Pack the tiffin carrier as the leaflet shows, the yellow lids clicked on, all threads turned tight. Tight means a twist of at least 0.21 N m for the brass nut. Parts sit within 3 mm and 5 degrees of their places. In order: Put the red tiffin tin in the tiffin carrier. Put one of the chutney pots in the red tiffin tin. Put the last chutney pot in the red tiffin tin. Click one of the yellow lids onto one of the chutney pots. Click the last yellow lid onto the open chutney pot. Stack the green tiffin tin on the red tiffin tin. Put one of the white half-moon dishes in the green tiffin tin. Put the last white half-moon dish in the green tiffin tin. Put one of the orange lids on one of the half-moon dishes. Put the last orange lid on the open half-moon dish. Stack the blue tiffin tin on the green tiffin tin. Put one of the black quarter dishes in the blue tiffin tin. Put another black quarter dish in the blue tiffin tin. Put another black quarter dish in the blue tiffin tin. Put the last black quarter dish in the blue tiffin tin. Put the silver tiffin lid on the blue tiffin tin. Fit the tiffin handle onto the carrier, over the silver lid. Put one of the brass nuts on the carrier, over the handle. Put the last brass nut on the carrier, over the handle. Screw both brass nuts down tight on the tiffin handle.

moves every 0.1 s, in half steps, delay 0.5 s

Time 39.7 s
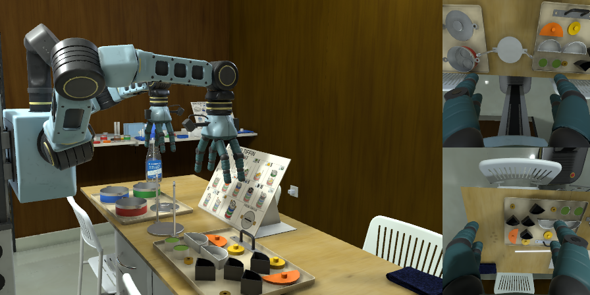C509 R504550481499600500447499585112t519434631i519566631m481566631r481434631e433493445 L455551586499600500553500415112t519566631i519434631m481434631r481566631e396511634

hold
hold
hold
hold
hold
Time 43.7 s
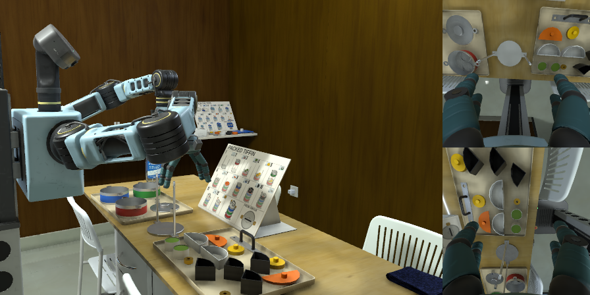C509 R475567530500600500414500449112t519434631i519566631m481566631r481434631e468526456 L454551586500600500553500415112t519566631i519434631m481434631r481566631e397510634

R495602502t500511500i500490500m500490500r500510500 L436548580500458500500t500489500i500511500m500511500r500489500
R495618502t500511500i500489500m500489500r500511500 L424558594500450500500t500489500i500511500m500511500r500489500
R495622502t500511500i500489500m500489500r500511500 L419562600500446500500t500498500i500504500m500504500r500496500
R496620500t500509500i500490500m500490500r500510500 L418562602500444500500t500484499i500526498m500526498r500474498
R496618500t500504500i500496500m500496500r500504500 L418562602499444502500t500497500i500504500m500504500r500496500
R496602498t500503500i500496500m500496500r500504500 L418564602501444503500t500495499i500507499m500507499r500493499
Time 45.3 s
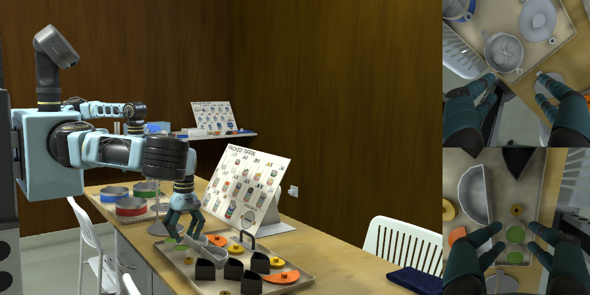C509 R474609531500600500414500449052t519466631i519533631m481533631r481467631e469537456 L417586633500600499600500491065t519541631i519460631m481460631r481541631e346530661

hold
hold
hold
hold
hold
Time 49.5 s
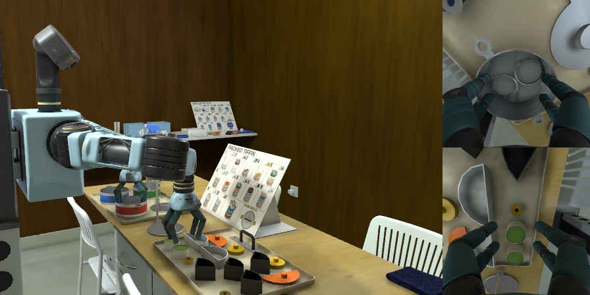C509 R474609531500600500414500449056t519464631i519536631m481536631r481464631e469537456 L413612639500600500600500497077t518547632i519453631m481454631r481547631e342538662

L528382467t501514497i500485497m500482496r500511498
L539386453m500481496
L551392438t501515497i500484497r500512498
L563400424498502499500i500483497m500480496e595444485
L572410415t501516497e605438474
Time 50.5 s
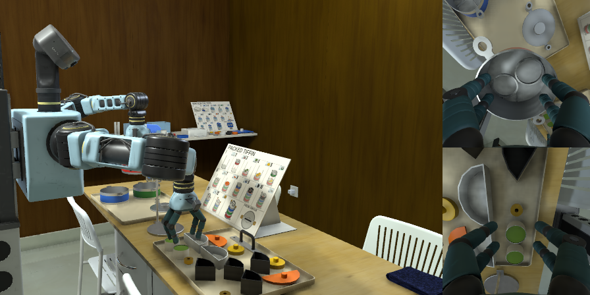C509 R474608531500600500414500449056t519464631i519536631m481536631r481464631e470537456 L427565623500600500600500497077t518547631i519453632m481454631r481548631e358521659

L577502409499502497500t501519496i500479495r500515497
L561546428m500475493
L540584451t501520496i500478495m500474493r500516497
L521608475
L509608491t501521495i500477494m500473492
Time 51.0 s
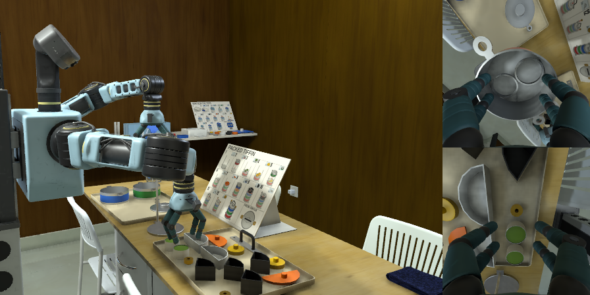C509 R474609531500600500414500449056t519464631i519536631m481536631r481464631e469537456 L443554606499600501600501496077t518547631i519453632m481454632r481547631e381511648

L501592498r500517497
L497566501t501522495i500476494m500472492
L496536500t501522494i500475493m500471491r500518496
Lm500470491
Lt501523494i500474493
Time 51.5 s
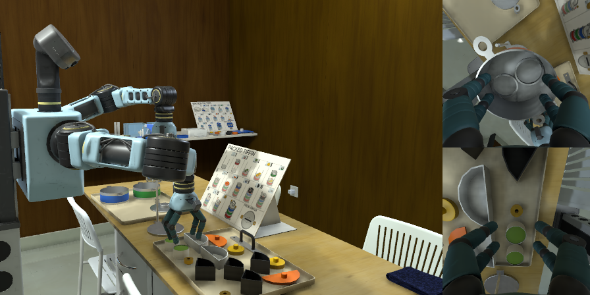C509 R474609531500600500414500449056t519464631i519536631m481536631r481464631e469537456 L453571595500600500600500495078t518547632i519453632m481454632r481548631e392516642

Li500474492m500469490r500519495
Lt501524493i500473492
Lm500468490
L498498504t501525493i500472492m500467490r500520495
L497498505m500467490
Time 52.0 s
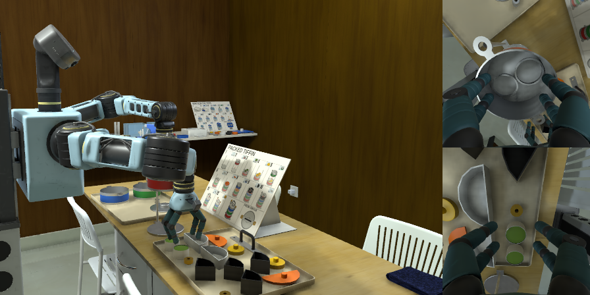C509 R474609531500600500414500449056t519464631i519536631m481536631r481464631e469537456 L452577595500600500600500495077t518547632i519453631m481454631r481547631e393520643

L497500505498500499500t501526492i500471491m500466488r500521494
L496502503
L497504501t501527492i500470491m500465488r500522494
L497508501i500470490
L497510501t501528492i500469490m500464488
L497510501m500463487r500523494
L497510501t501529491
L496510500i500468489m500462486r500524494
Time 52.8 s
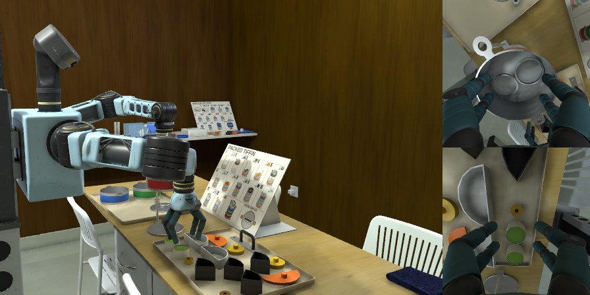C509 R474609531500600500414500449056t519464631i519536631m481536631r481464631e469537456 L452578596501600499600499495077t518547631i519453631m481454631r481548631e392520644

Lt502530491i500467489
Lm500461486
Lt502531490i500466488m500460485r500525493
L498498499
Li500465488m500459484
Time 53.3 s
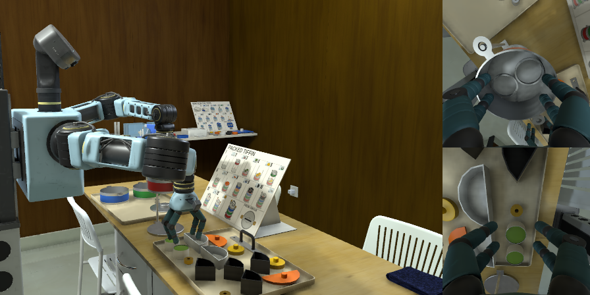C509 R474609531500600500414500449056t519464631i519536631m481536631r481464631e469537456 L453580596501600499600499495078t518547631i519453631m481454631r481548631e393521644

Lt502532490r500526493
Lt502532489i500464487m500458483
L497508501r500527493
L497526501i500463487m500457483e503504499
L496548500t502533489i500463486m500457482r500527492
L496566500i500462486m500456482r500528492
L497576501
L498582499t502534489
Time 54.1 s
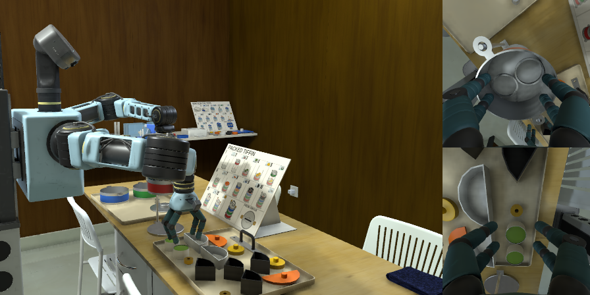C509 R474609531500600500414500449056t519464631i519536631m481536631r481464631e469537456 L452581595501600499600499495078t518547631i519453631m481454631r481548631e393522644

L498582499i500461485m500455481r500529491
L496584498i500460485
L496580498i500460484
L496576500i500459484r500530491
L497564501
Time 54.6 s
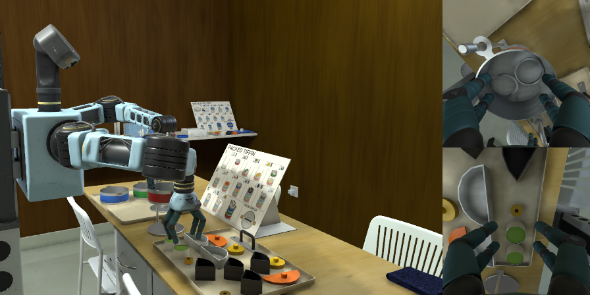C509 R474609531500600500414500449056t519464631i519536631m481536631r481464631e469537456 L452593596500600499600500495078t518547631i519453631m481454631r481548631e394527644

L497548501i500459483r500531490
L497528501i500458483
hold
Li500457482
Lr500532489
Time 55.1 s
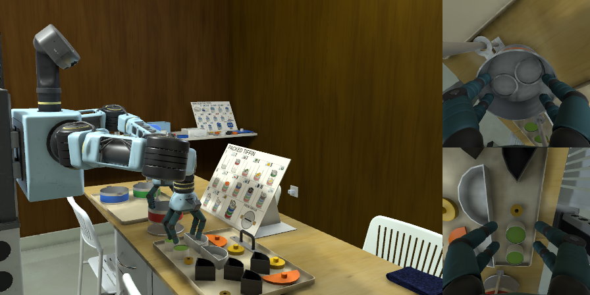C509 R474609531500600500414500449056t519464631i519536631m481536631r481464631e469537456 L452611595500600499600500495078t518547631i519453631m481454631r481548631e396535643

hold
Li500456481r500533489
Lt501514497i500481495m500481495r500513497
Lt500501499i500498499m500498499r500501499
Lt500498500i500503500m500502500r500497500
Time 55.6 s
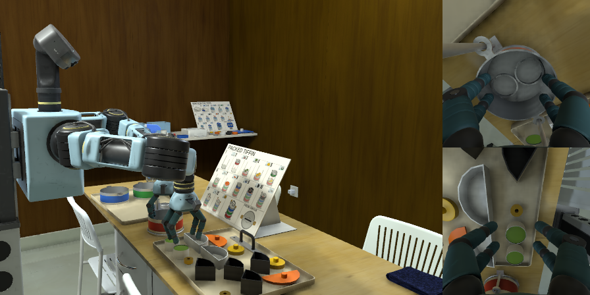C509 R474609531500600500414500449056t519464631i519536631m481536631r481464631e469537456 L452615595500600499600499495077t518547631i519453631m481454631r481547631e397536643

Lt500496500i500505500m500504500r500496500
Lt500495500m500505500r500495500
Lt500499500i500502500m500502500r500498500
Lt500487499i500521498m500521498r500479498
Lt500499500i500502500m500502500r500498500
R497502501 L498496499t500501500m500498500
R496522503 L498478499
R497544505 L498452499
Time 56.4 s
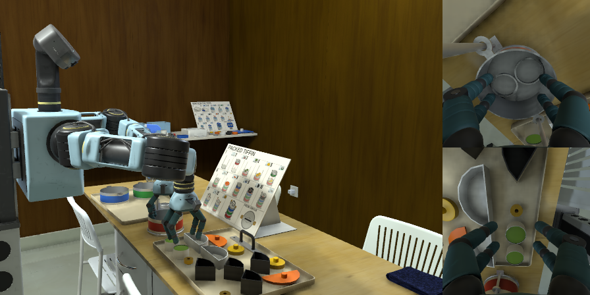C509 R474609531500600500414500449056t519464631i519536631m481536631r481464631e469537456 L452615595501600499600499495069t518543631i519457631m481457631r481543631e397536643

R497560505 L497418501
R498562504 L497388501
R497544501 L497368501
L496360500e487434498
L495358502
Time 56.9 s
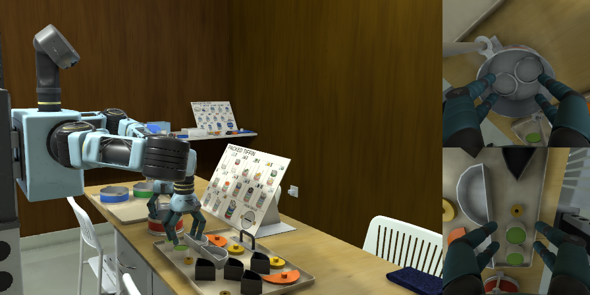C509 R474612531500600500414500449056t519464631i519536631m481536631r481464631e470538457 L452612595501600499600499495065t518541631i519460631m481460631r481540631e396535643

L493362510
L487386536499490502500
L478422567499478502500
L466468599501468503500
R496498503 L459506618502462501500
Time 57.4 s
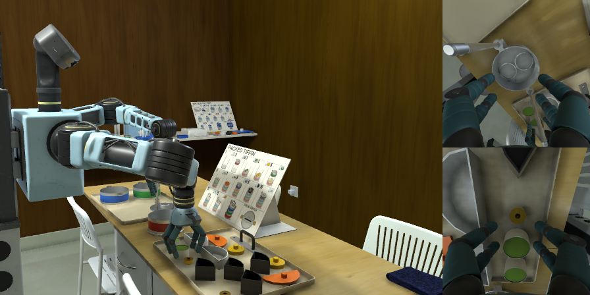C509 R474620531500600500414500449056t519464631i519536631m481536631r481464631e471541459 L452584595501600499600499495065t518541631i519460631m481459631r481541631e393523644

L456530628502460501500
L455538630500458500500
L457540631500458500500
L457542631502458501500e424522531
L455542630502460501500
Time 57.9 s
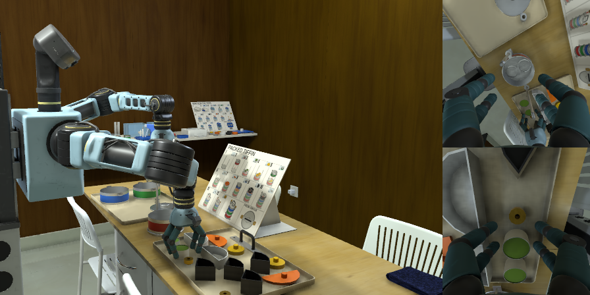C509 R474620531500600500414500449056t519464631i519536631m481536631r481464631e471541459 L448572609501600499599499510065t518541631i519460631m481459631r481541631e383518650

L455542630502460501500
L455540630502458501500
L457540631502458501500
L457540631502458501500
L457542631502458501500
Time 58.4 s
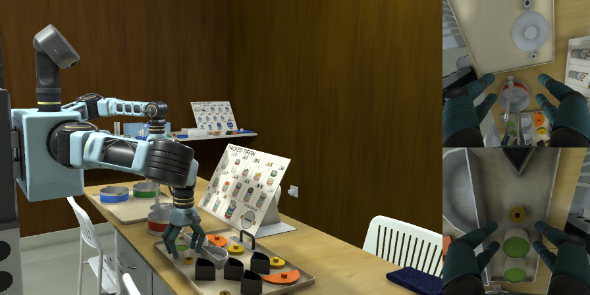C509 R474620532500600500414500449056t519464631i519536631m481536631r481464631e471541459 L439581639501600499591500541065t518541631i519460631m481459631r481541631e366524658

L455542630502458501500
L456540628502458501500
L458540629502460501500e488514501
L458540629502460501500e500512500
L459540627503460499500e515510501
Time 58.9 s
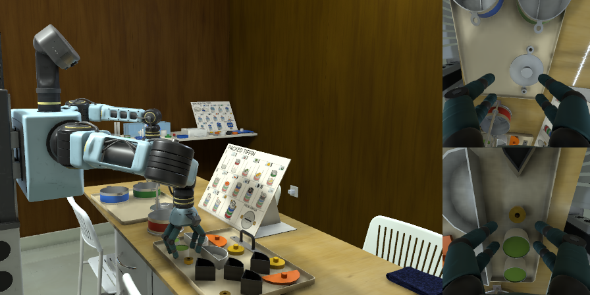C509 R474620532500600500414500449056t519464631i519536631m481536631r481464631e471541459 L431589663500600499577500564065t518541631i519460631m481459631r481541631e354529661

L461540619503462499500
L471542590503470499500
L482540558
L491530527503490499500
L498516508
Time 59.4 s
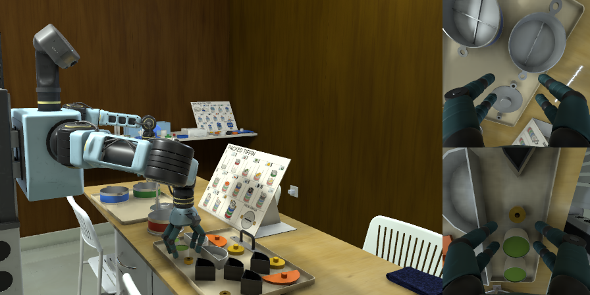C509 R474620532500600500414500449056t519464631i519536631m481536631r481464631e471541459 L422598690500600499554501584065t518541631i519460631m481459631r481541631e352533662

hold
L501500498502500501500
hold
hold
hold
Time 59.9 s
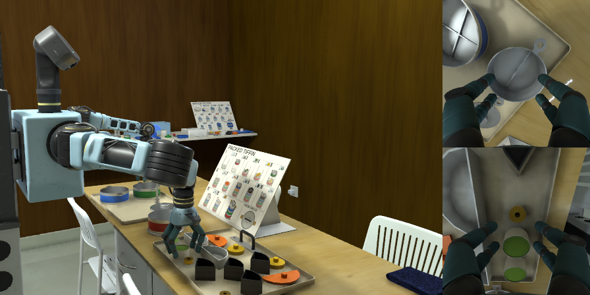C509 R474620532500600500414500449056t519464631i519536631m481536631r481464631e471541459 L418606703500600499542501591065t518541631i519460631m481459631r481541631e355536662

R499500497
R502500496
hold
hold
R499500497 L498498499
hold
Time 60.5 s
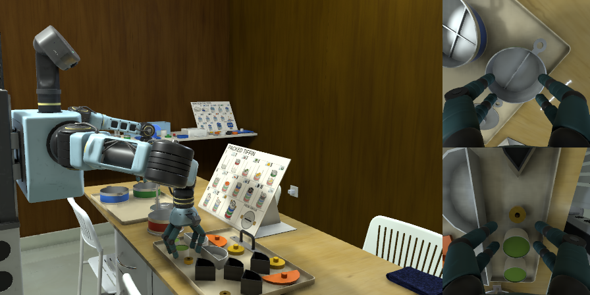C509 R474620532500600500414500449056t519464631i519536631m481536631r481464631e471541459 L418606703500600500542500591065t518541631i519460631m481459631r481541631e355536662

hold
hold
Rm500492500r500508500
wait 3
Rm500496500r500503500
Rm500495500r500505500
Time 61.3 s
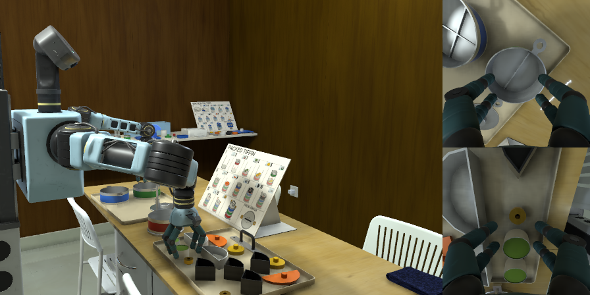C509 R474620531500600500414500449056t519464631i519536631m481536631r481464631e471541459 L418606703500600500542500591065t518541631i519460631m481459631r481541631e355536662

Rm500493500r500507500
Rm500492500r500508500
Rm500492500r500509500
Rm500491499r500510499
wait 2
R498478499
R497454501e499482497
R497422505e498472495
R493398514e499466502
R489388526500496500500e507462513
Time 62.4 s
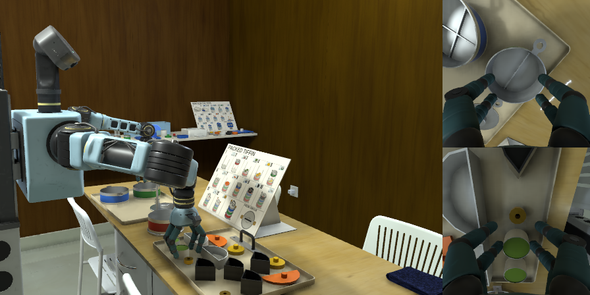C509 R474620531500600500414500449056t519464631i519536631m481529632r481471632e471541458 L418606703500600500542500591065t518541631i519460631m481459631r481541631e355536662

R485388539500488500500e516462530
R478392558500464500500
R472398573499438502500
R464408589499418502500
R460418603500410500500
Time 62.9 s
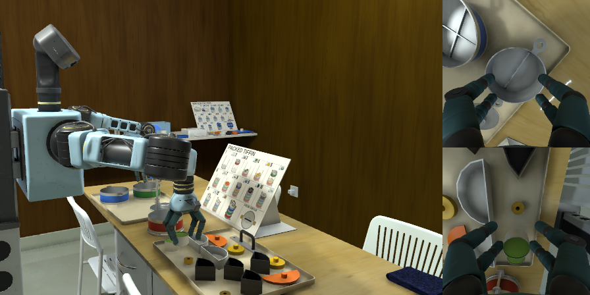C509 R473605533500600500414500449056t519464631i519536631m481529632r481471632e471536458 L418606703500600500542500591065t518541631i519460631m481459631r481541631e356535662

R456426615500410500500
R454432618500412500500
R454436620502412501500
R454440620502412501500e494466629
R455448616502412501500e485472624
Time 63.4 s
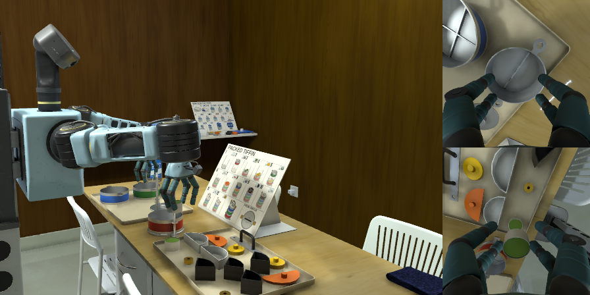C509 R468584549500600499442500418056t519464631i519536631m481529632r481471632e477528473 L418606703500600500542500591065t518541631i519460631m481459631r481541631e356535662

R456460610502410501500
R462484599502412501500
R467510589503420499500
R473548572503446499500
R479580555503472499500
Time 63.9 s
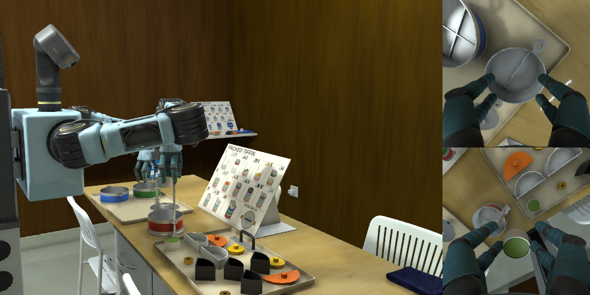C509 R458570576500600499509499400056t519464631i519536631m481529632r481471632e478521500 L418606703500600500542500591065t518541631i519460631m481459631r481541631e355535662

R488606532
R495618515
R498624504
R501624498
R502624496
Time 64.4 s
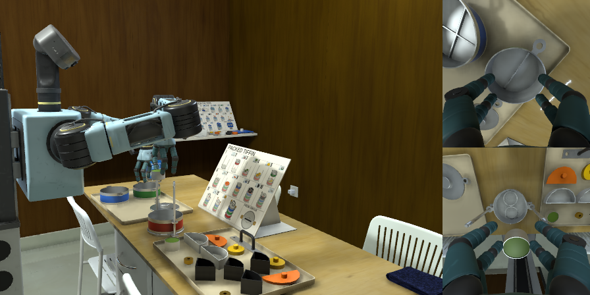C509 R451577593500600499550499414056t519464631i519536631m481529632r481471632e473523519 L418606703500600500542500591065t518541631i519460631m481459631r481541631e355535662

R500620496
R500604496
R500582496
R500550496
hold
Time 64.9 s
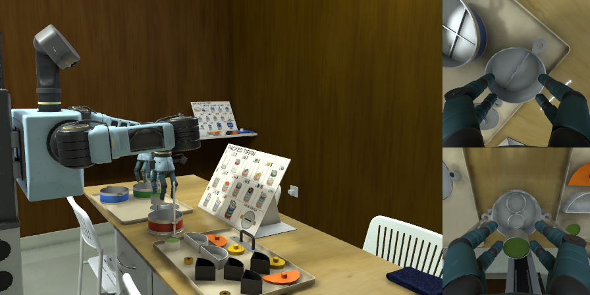C509 R451602595500600499550499414056t519464631i519536631m481529632r481471632e473535522 L418606703500600500542500591065t518541631i519460631m481459631r481541631e355535662

hold
hold
hold
hold
hold
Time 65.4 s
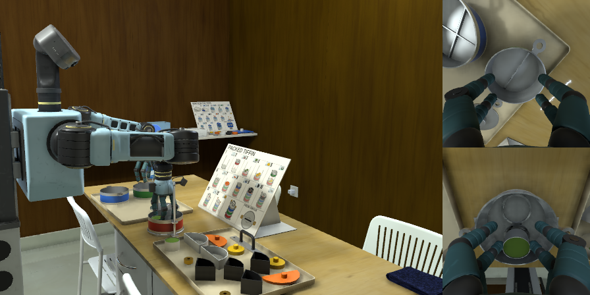C509 R451616595500600500550499414056t519464631i519536631m481529632r481471632e473542523 L418606703500600500542500591065t518541631i519460631m481459631r481541631e355535662

hold
R502498496
hold
hold
R499498497
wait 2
R499502497501500503500
R498506499500500504500
R500510500
R500512500
R499510497
hold
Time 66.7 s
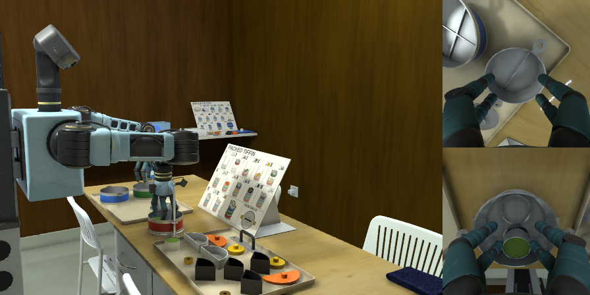C509 R451616594500600500550500414056t519464631i519536631m481529632r481471632e473542523 L418606703500600500542500591065t518541631i519460631m481459631r481541631e355535662

hold
hold
hold
Rm500511500r500489500
Rt500499500m500516499r500484499
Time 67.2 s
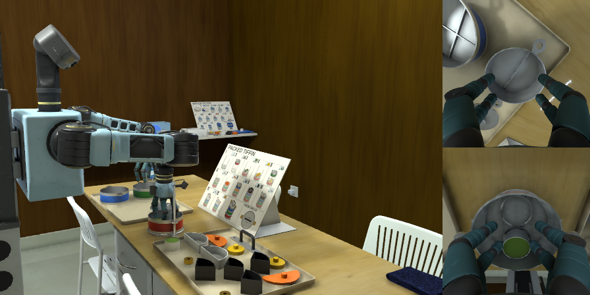C509 R451618595498600499550500413056t519464631i519536631m481529632r481471632e473544523 L418606703500600500542500591065t518541631i519460631m481459631r481541631e355535662

Rm500517499r500484499
Rm500506499r500494499
R499498497m500501499r500498499
Rm500499499r500499499
Rm500498500r500501500
Rm500497500r500502500
